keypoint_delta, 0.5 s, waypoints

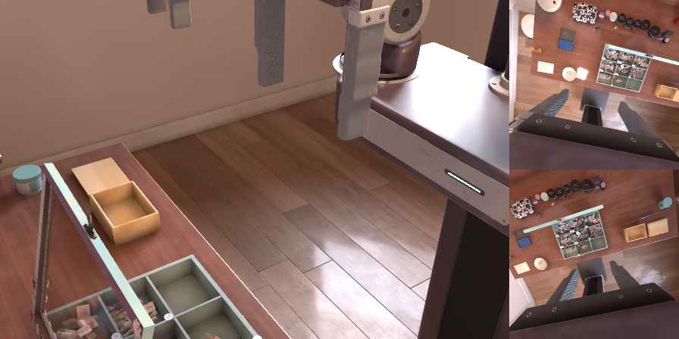R -111 232 731, 2 100 -4, -49 4 87, 70. L 47 224 466, 0 100 0, -53 0 85, 110. Camera 763, 0 54 84, 100 0 0

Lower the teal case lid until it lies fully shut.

R443553535490469437535512458 L500500500
